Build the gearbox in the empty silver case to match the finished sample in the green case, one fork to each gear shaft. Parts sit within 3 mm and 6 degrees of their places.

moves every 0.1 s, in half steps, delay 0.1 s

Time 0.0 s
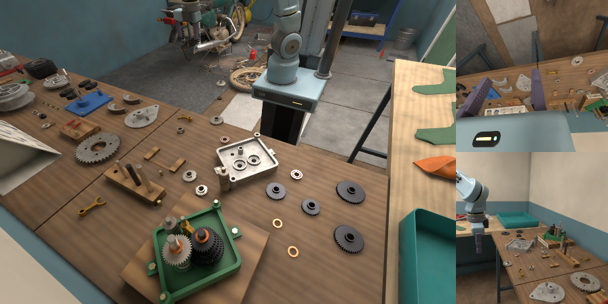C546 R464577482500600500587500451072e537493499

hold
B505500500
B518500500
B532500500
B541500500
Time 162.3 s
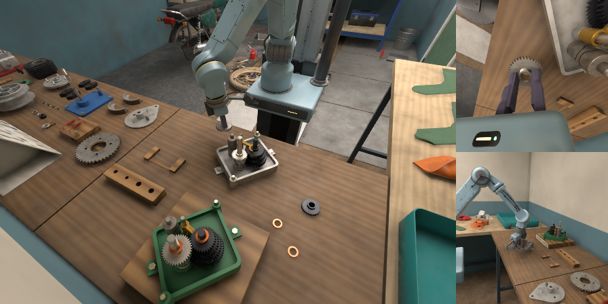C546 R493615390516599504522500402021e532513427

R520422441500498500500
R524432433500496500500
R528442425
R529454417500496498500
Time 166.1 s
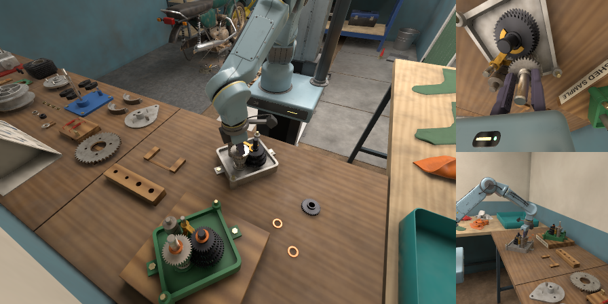C546 R506613355516599505528500404028e539525412

hold
hold
R500472500
R500440500
R506416496500502500500
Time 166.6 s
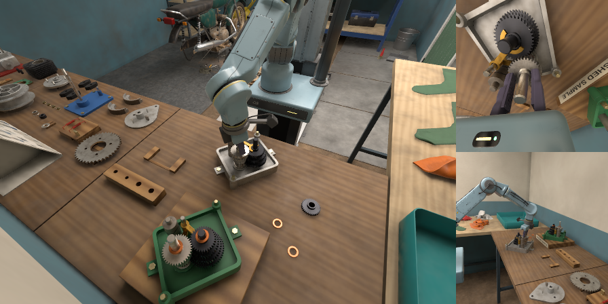C546 R506611355516599505528500404028e539524413

R518416485500506500500
R545454465500516500500
R570504446500526500500
R578542437500528500500
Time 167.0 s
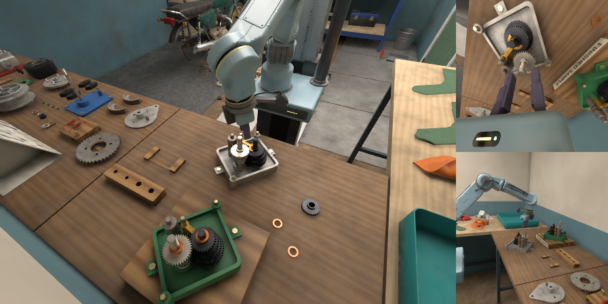C546 R511596351516599504522500402028e542521416

R574556442500528500500
R574560442500528498500
R572560444500526498500
R570560446500526500500
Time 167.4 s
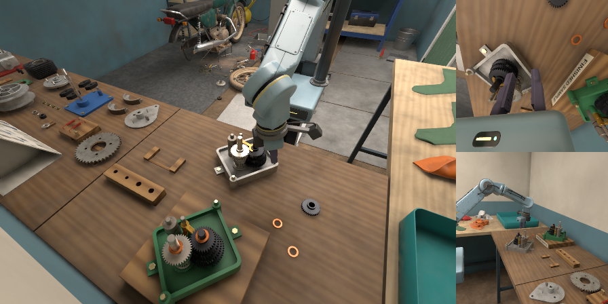C546 R527607337517599501500501400028e551529407

R572562444498526500500
R574564444498526500500
R564562448500524500500
R549554460500520500500
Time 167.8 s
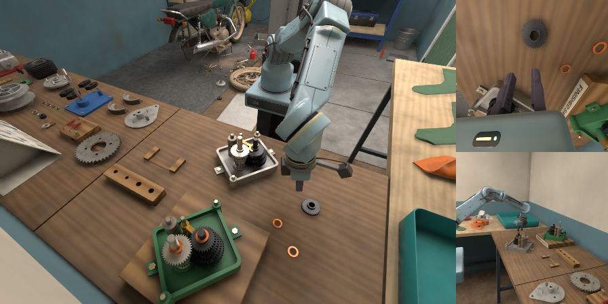C546 R543620325517599497480500402028e560542399

R533544473498514500500
R516524487
hold
hold
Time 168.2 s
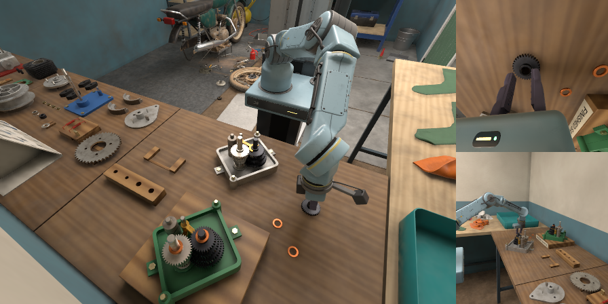C546 R551630319516599495470500405028e564551395

hold
R500510500
R500520500e506514494
R500520500
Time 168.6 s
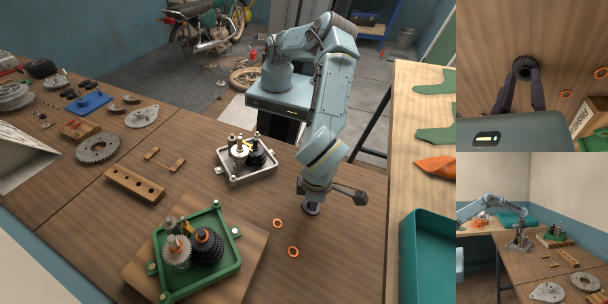C546 R551631319516599495470500405028e564551395

R500510500
R498502500
hold
hold
hold
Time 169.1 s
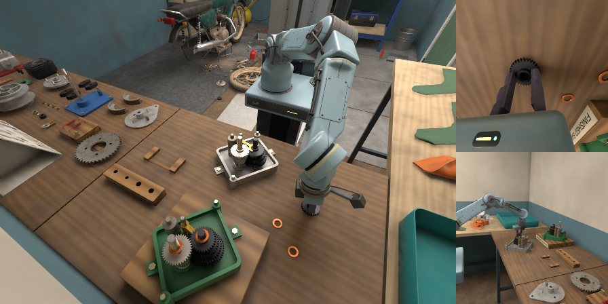C546 R551633319516599495470500405028e565553394

R500500500500500500473
hold
hold
hold
hold
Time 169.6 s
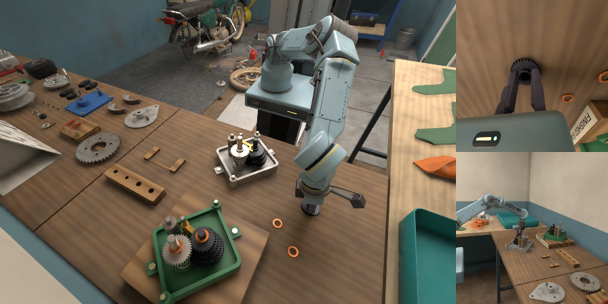C546 R551633319516599495470500405022e565553394

hold
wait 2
R494474504
R486446514
R471428533
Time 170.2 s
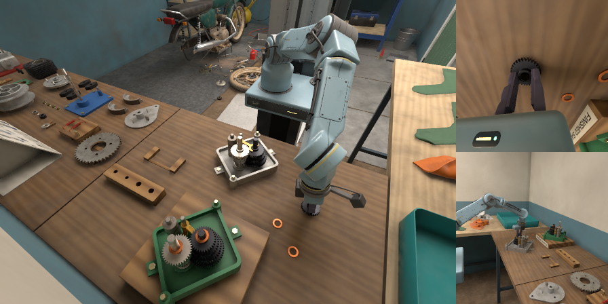C546 R551632319516599495470500405022e565552395

R459426547502502500500
R450430558
R444436566
R440444568500502500500
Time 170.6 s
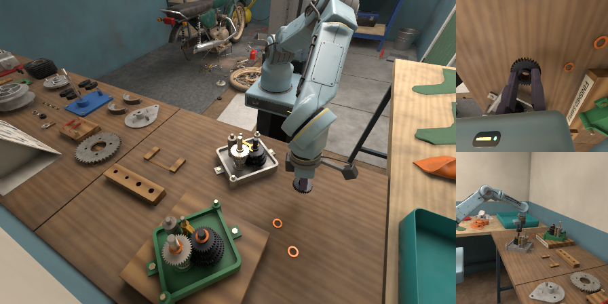C546 R543616329516599495469500405022e562537403

R438448568
R436450570
R436452572502502500500
R436466574
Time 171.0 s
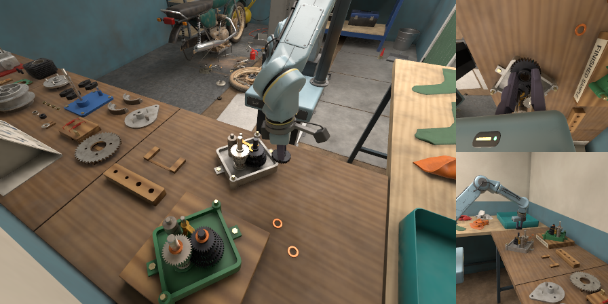C546 R529604344516598494468500405022e557522414

R438484570500502500500
R452510552
R475528527e494502496
R492524508
